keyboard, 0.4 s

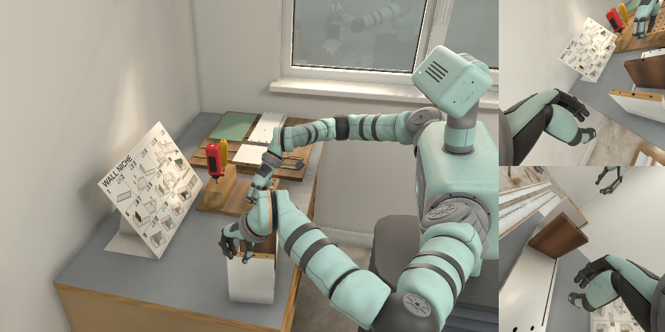R 10 752 1023, -20 98 6, -60 -7 -80, 17, tips 13 25 104, 20 54 105, 5 54 105. L -36 647 672, 0 100 0, 82 0 -57, 20, tips 12 -23 104, 20 -55 105, 6 -56 106. Base. Camera 912, -1 52 85, 100 2 0

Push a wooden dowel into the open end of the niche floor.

R> a1 f17 w66 k2 e15 l2 z3
